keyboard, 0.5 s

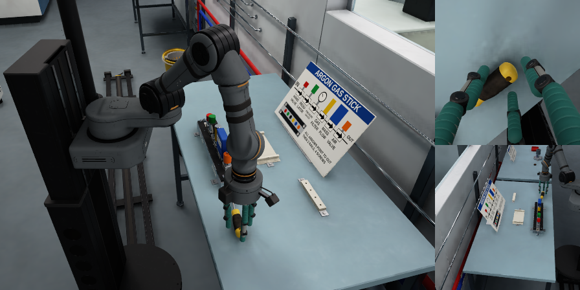R 65 811 705, -1 100 0, 14 0 -99, 56. Base. Camera 846, 0 59 81, 100 0 0

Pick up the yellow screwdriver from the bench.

> f13
